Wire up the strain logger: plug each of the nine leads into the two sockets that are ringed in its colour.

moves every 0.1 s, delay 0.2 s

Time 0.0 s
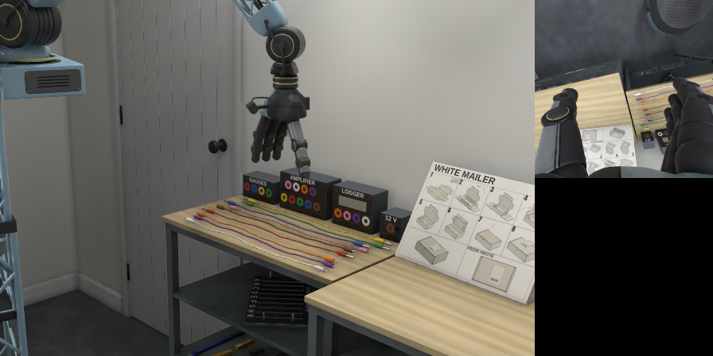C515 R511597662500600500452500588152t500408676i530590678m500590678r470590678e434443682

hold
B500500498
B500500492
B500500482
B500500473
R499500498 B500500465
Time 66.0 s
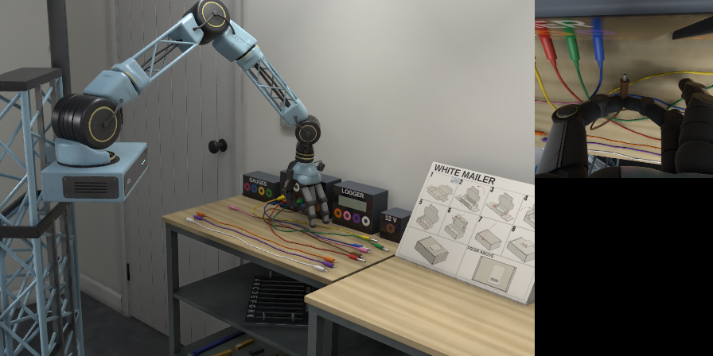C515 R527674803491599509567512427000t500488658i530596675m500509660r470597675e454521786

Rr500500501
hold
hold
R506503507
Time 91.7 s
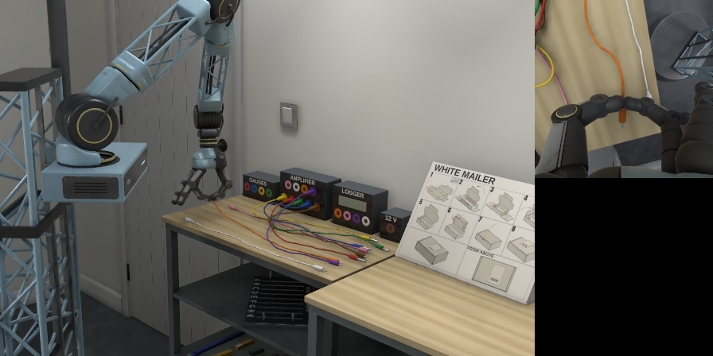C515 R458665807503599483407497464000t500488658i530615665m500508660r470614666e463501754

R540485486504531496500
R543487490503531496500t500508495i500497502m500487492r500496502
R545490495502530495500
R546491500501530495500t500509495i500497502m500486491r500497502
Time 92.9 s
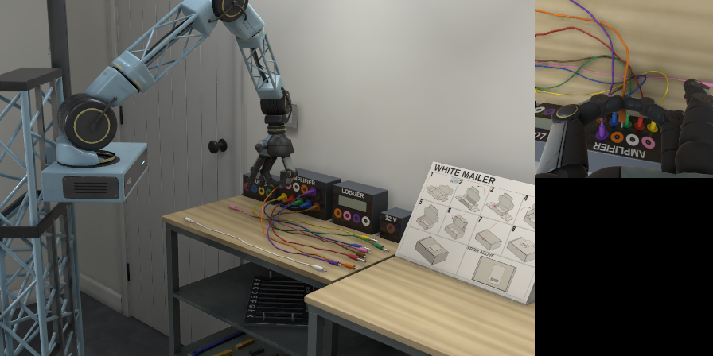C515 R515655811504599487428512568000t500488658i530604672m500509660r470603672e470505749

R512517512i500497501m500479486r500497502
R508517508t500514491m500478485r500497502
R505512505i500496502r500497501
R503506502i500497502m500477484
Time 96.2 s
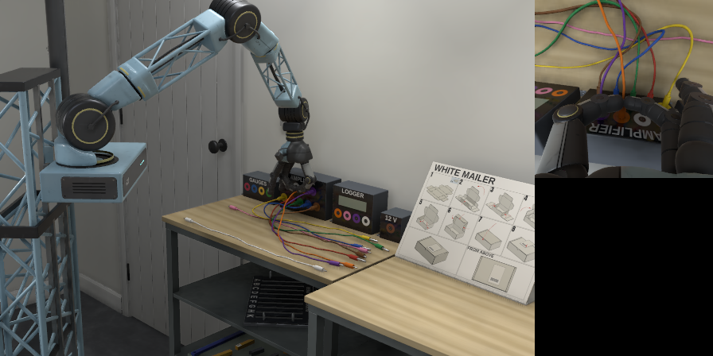C515 R527662822507600497426507566000t500488659i530594677m500509661r470594676e478516751

R498499499
R498499499
hold
hold
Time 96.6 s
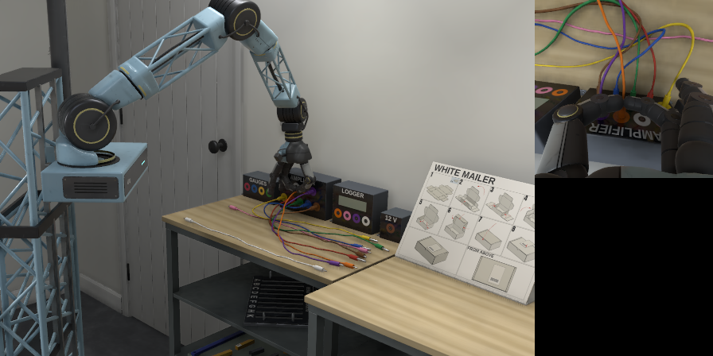C515 R527662822508600499426507566000t500488659i530594677m500509661r470594676e477514751

Rt500506495i500504498m500490494r500503499
Rt500500497i500515492m500498496r500514493
Rt500494499i500522487m500506498r500522487
R499498499t500492499i500522486m500510499r500518489
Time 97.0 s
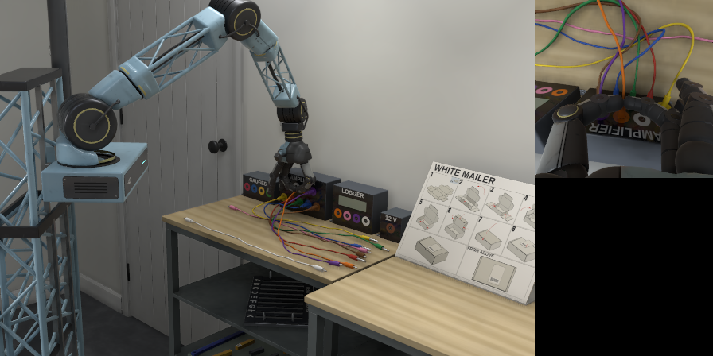C515 R527662822508600498426507566000t500487659i530598675m500509661r470598675e477515751

R498490499t500492500i500516489m500510501r500516489
R494482498500499500500t500495500i500511491m500506501r500511492
R483479495500495500500r500508493
R470483492500490501500t500502500m500498500
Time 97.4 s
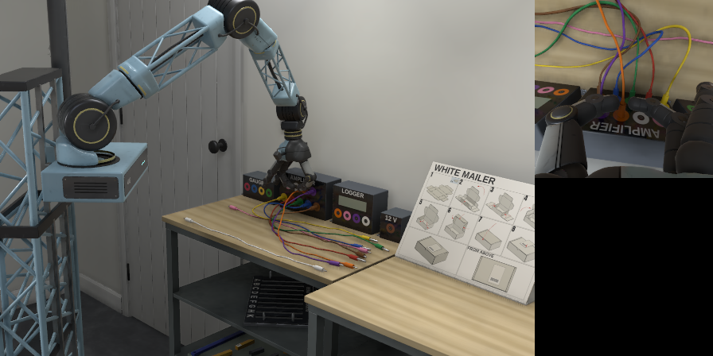C515 R526658822508600499425507566015t500480658i530622660m500518660r470621660e475512749

R459491490500483502500t500502500
R452499489500476502500r500505496
R449503489500472502500r500505496
R447503489500472503500
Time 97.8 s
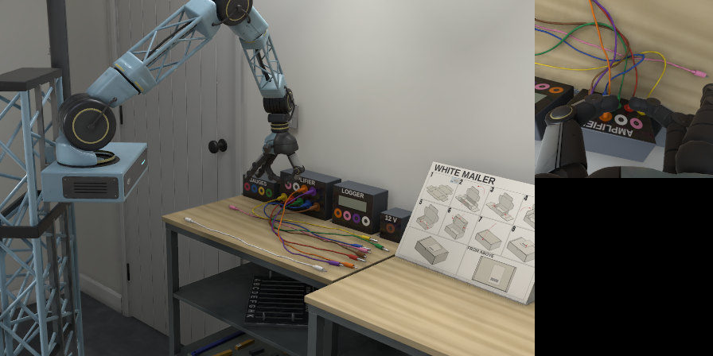C515 R510654818507600501412506546013t500481658i530625657m500517660r470620661e470503744

R448503489500472503500
R449504488499472503500
R448506489499472503500
R448507490499472503500
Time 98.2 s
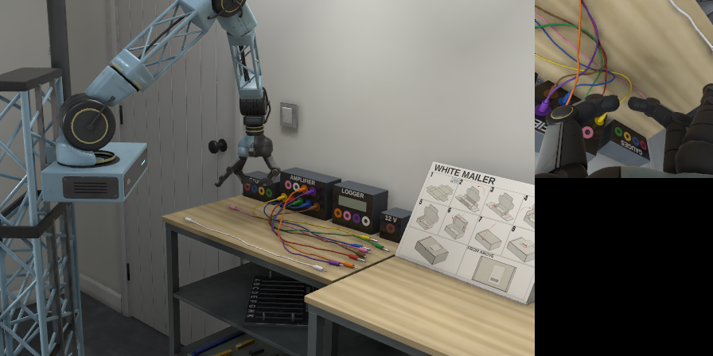C515 R488656813504600502400503506012t500481658i530625657m500517660r470625657e467498740

R449507489499472503500
R449507489498472502500
R449508489498472502500
R449510490498473502500
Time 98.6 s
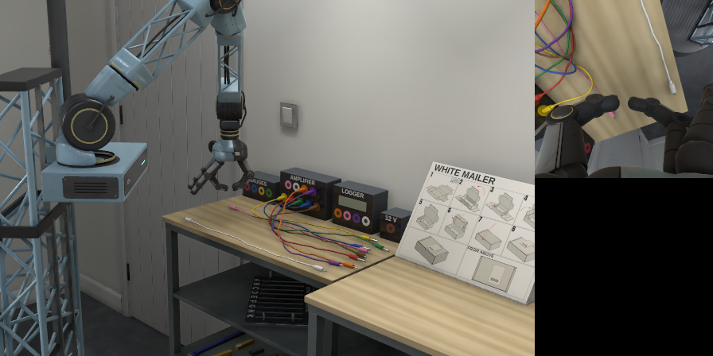C515 R466659809500600501406500465012t500481658i530625657m500517660r470625657e465496741

R451510490498475502500e498504512
R455509491498479502500
R466507493499487501500
R478504495500494501500
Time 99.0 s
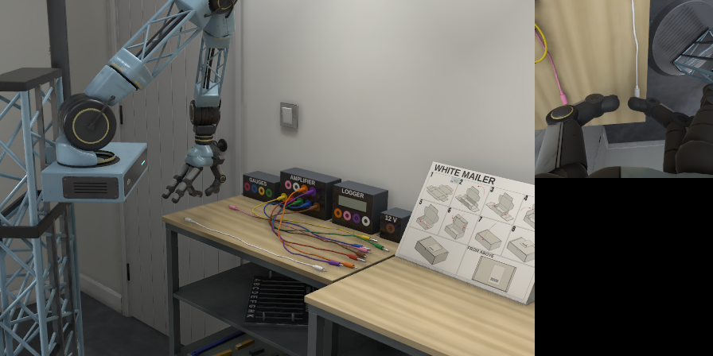C515 R445663805498600498425497433012t500481658i530625657m500517660r470625657e463497746

R489502497
R495501499
hold
hold
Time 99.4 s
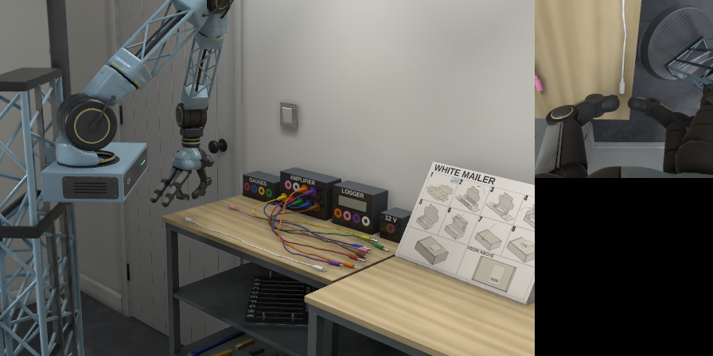C515 R438664804498600498429497429012t500481658i530625657m500517660r470625657e461496749

hold
R501508498
R502517497
R503527496
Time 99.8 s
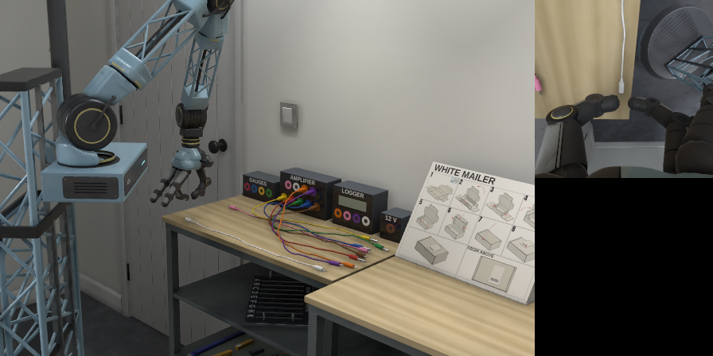C515 R438665804497600498429497430012t500481658i530625657m500517660r470625657e462497750

R503532496
R502531497
R501527499
R500520500
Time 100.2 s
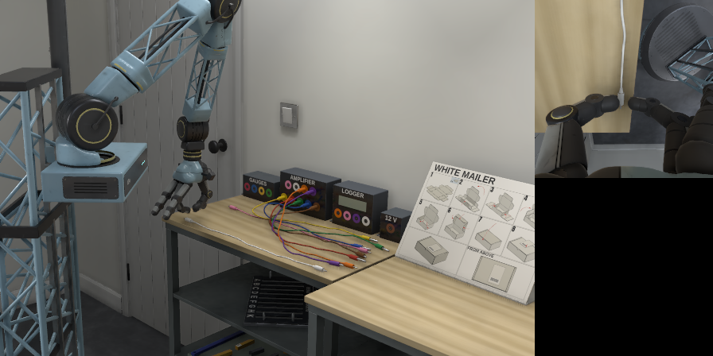C515 R439678802497600498429496430012t500481658i530625657m500517660r470625657e464505759

R500513500499500499500t500502500m500498500
R500506500t500505500m500495500
R500502500499500499500
R500500499498500498500t500499500m500495500
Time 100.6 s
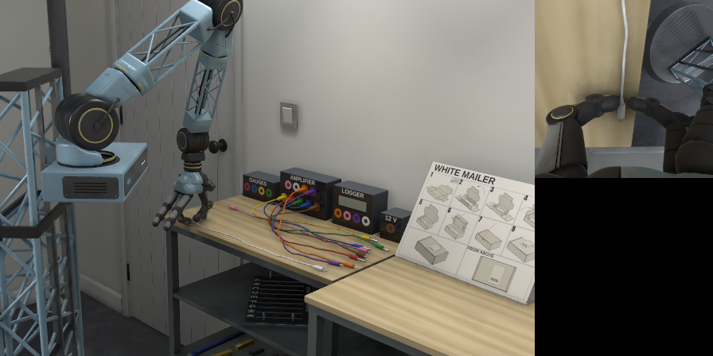C515 R440684802498600497429496430009t500482658i530625657m500515660r470625657e464509764

Rt500498500m500495500
R499500500498500499500m500495500
R500500500498500499500t500503499i500499501m500497498
R500500501498500499500t500507497i500494505m500492495r500496503
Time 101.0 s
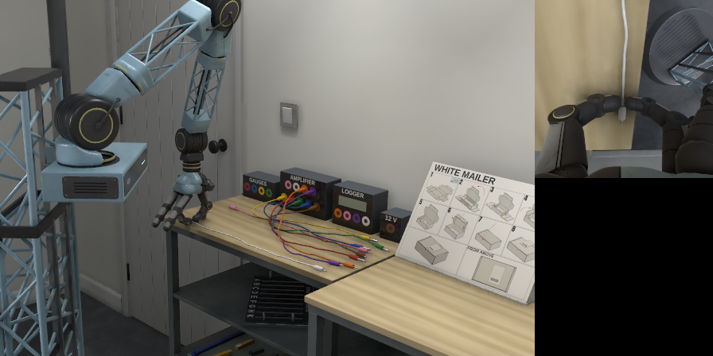C515 R439684802500600494429496430003t500483658i530625657m500509660r470625657e463509766

Rt500508496i500493506m500492494r500493506
Rt500508496i500492506m500491495r500493506
Rt500505498i500492506m500495497r500492506
R500499500499500499500t500503499i500492506m500497499r500492506
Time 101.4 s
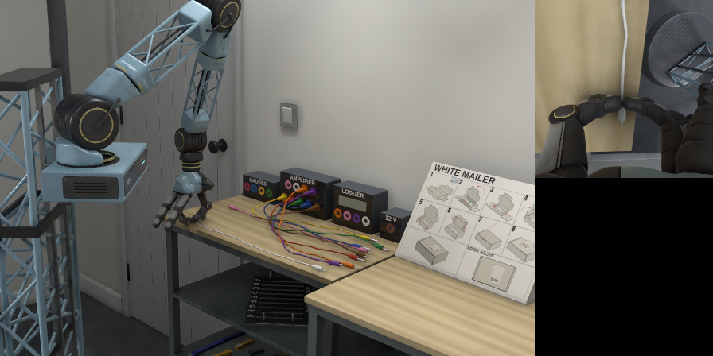C515 R440684802500600493429495430000t500485657i530618662m500508659r470619662e463510767

R500500500493500495500r500495504
R500499501487500492500i500496503r500496503
R498490501489500494500i500499501r500499500
R499480500495501498500i500501499r500502498
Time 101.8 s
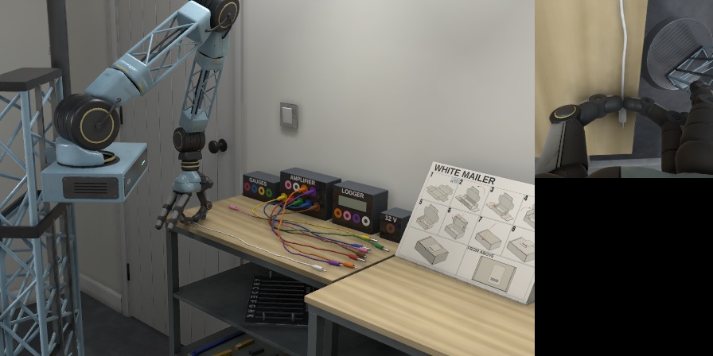C515 R440684802506598484429493430000t500486657i530611668m500508659r470612667e460511771

R502471495499504499500t500503499m500495498r500501499
R506468492501508499500i500499500m500494497r500499501
R512471490503517499500t500504498i500497502r500496503
R521476486504526499500t500505498m500493496r500495503
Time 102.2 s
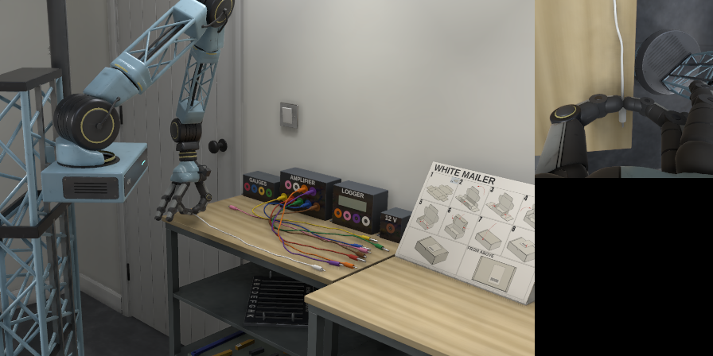C515 R440673801508598480424492435000t500486657i530611667m500508660r470612667e457504766

R528479487504531499500t500505497m500492495r500497501
R533481492504532498500t500506497m500491495r500498501
R538483497504532497500m500490495
R542485500504531496500m500489494r500501500
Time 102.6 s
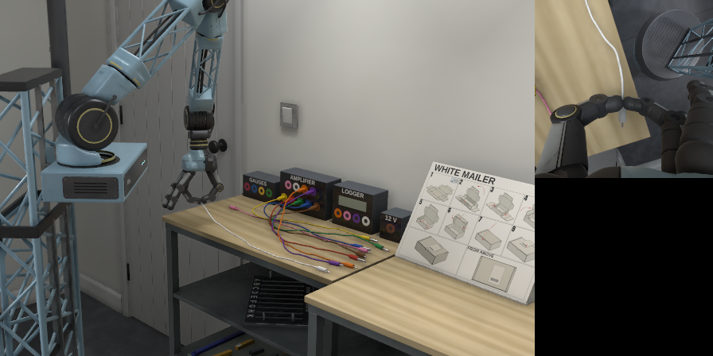C515 R451664796502599484404498471000t500487657i530608669m500508660r470607669e457494752

R545487505503531495500t500507496
R546489510503530495500t500508496m500488493
R547491514502529495500m500487492r500499500
R548492517502529495500
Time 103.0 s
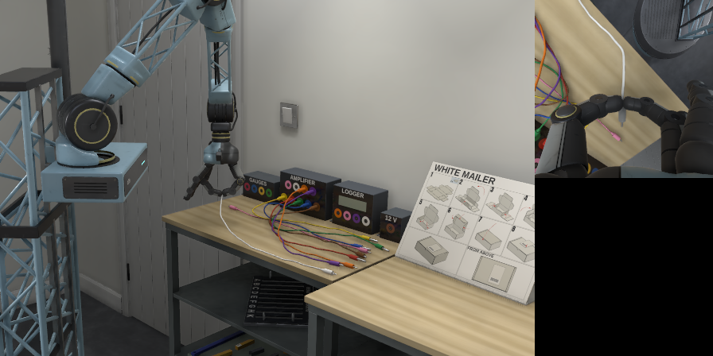C515 R470658798502599488402504517000t500487658i530608669m500508660r470609669e458492745

R548494520501528495500t500509495i500498501m500485491r500498501
R548495524500526495500
R549497527500522495500t500510494i500497502m500484490r500498501
R549498530500516496500t500511494i500497502m500483489r500497502
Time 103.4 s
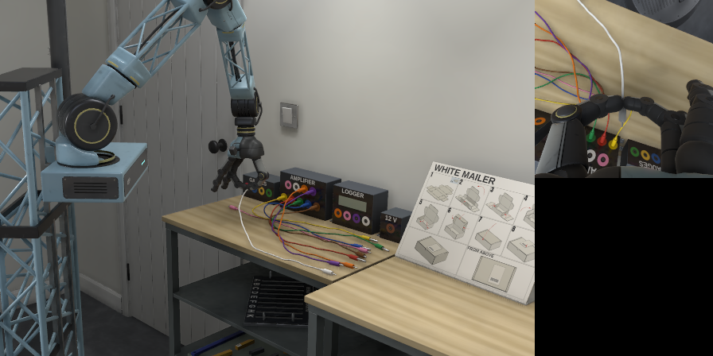C515 R490655806503599488418509556000t500487658i530607670m500508660r470607670e461496748

R544500530500508498500
R537503527t500512493i500497501m500481488r500497502
R526510521
R517516515t500512492i500497501m500480486r500497501
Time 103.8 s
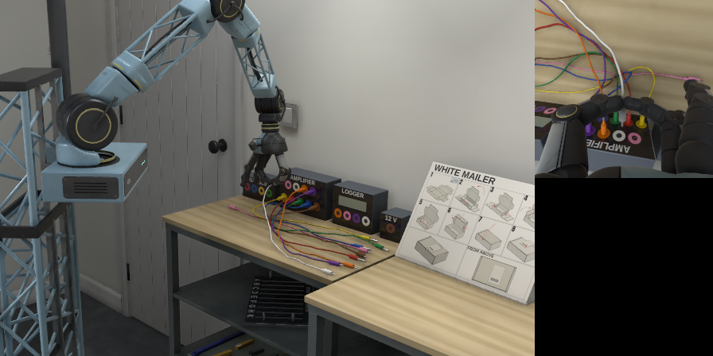C515 R509655818504599487428512568000t500488658i530604672m500508661r470604672e468506754

R511518510
R507515507t500514491i500496502m500478485r500496502
R503509504t500511494i500495503m500483489r500495503
R501504502t500507496i500494503m500488493r500493503
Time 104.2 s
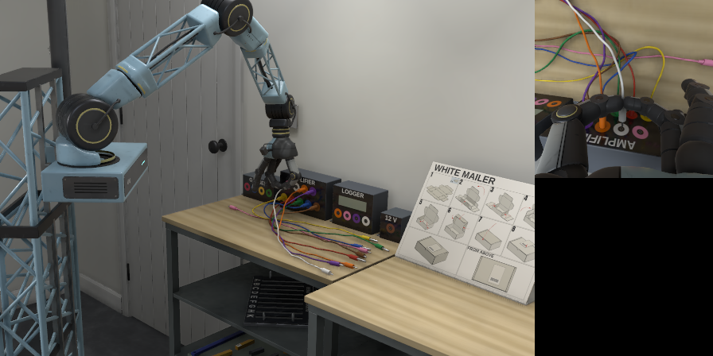C515 R515662823504599487427512568000t500488658i530601673m500508661r470600673e472514759

Rr500495502
R500500500
hold
hold
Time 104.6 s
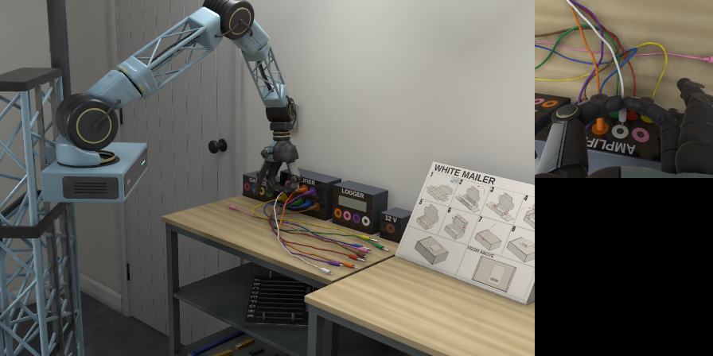C515 R516663824505599488427512568000t500488658i530595676m500508661r470594676e472515759

hold
R503501501501501499500
R506501502501501498500
R506501503501500499500
R505500504
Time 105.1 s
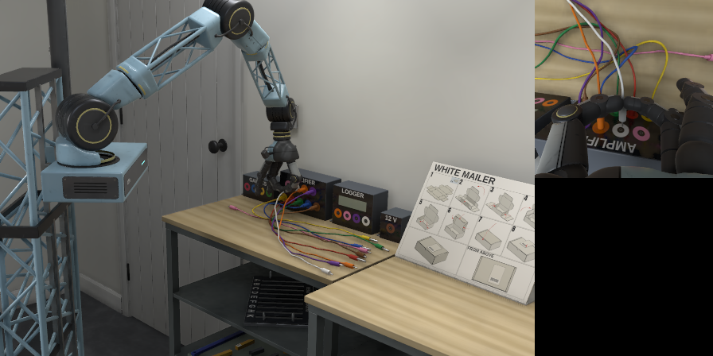C515 R517663825506599488428512568000t500488658i530595676m500508661r470594676e472515759

R506499505
R505498505
R503499504
Rt500508495m500486492r500501500
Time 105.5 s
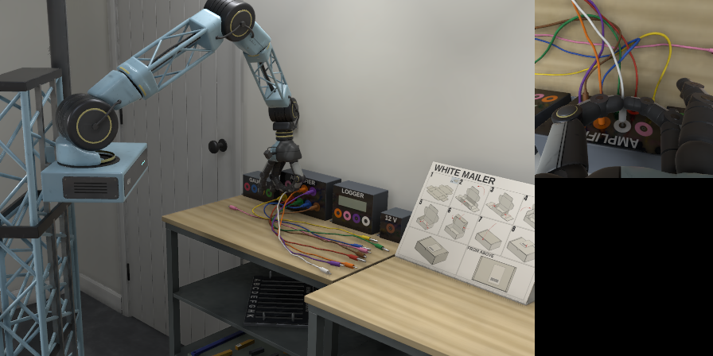C515 R519663826506599489428512568000t500488658i530595676m500508661r470594676e473517760

Rt500510494m500484490
Rt500511493m500482488
Rt500512492m500480486
R502497503503499499500m500481487
R503496505506498499500t500511493m500483488
